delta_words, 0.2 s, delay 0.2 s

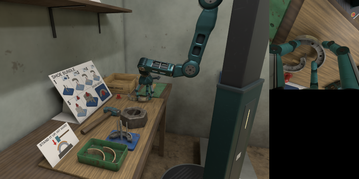R 68 450 1079, 1 100 -1, -23 0 -97, 66, tips 0 -46 152, 27 16 156, -40 23 152. Base. Camera 501, -1 35 94, 100 2 0

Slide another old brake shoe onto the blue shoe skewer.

R right 1 up 12 tipaway 0 close 15t500503499i485492495m506496499 B500500500
